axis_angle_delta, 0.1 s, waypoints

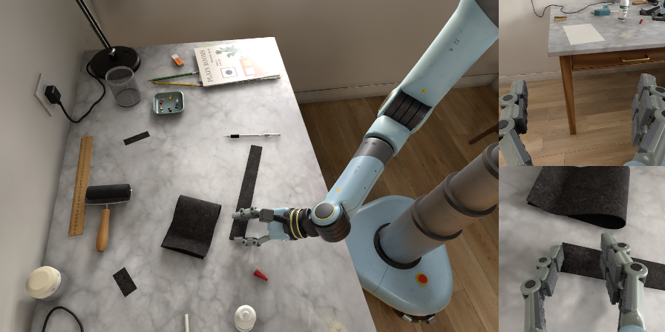R 494 -462 25, 35 -74 -57, -81 -55 22, 42. L 430 338 147, 58 -79 -20, -81 -58 -4, 104. Camera 721 -303 735, -46 -29 -84, -58 81 4

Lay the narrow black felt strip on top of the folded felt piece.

right position: 0.0 0.0 -0.4
left position: -0.1 0.0 -0.1
